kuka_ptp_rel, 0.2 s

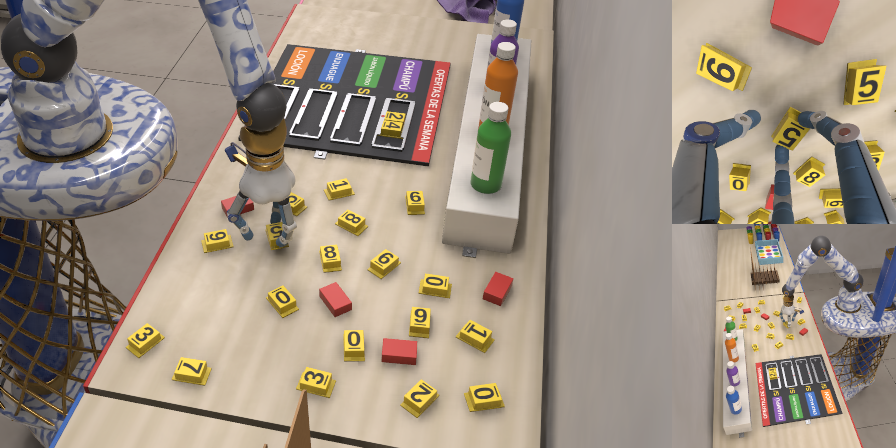R joints -11 37 -18 124 27 23 -57, 430 -32 38, 0 0 -100, 89 46 0, 47, tips 0 -39 147, 26 12 150, -26 12 150. Torso joints 585. Base. Camera 758 -944 945, -17 71 -68, 97 22 0

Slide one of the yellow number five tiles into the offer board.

PTP_REL {A1 -6.36, A2 -1.58, A3 -2.59, A4 -2.52, A5 -1.37, A6 4.49, A7 0.94}
GRIP(32.4)
SET_torso({t1 1.1})
